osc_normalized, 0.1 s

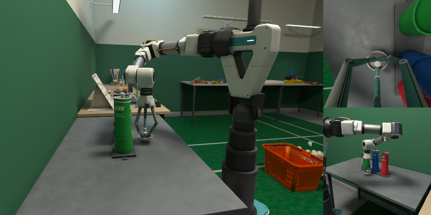R 333 -322 35, 0 0 -100, 50 -87 0, 10, tips 0 -10 199, 10 6 199, -11 7 199. Base. Camera 876 490 374, -61 -77 -20, -79 62 2

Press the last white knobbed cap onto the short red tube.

[-0.005, 0.000, 0.148, -0.002, 0.001, -0.070, 1.00, 0.000, 0.000, 0.000, 0.000, 0.000, 0.000, 0.000, 0.000, 0.000, 0.000, 0.000, 0.000]
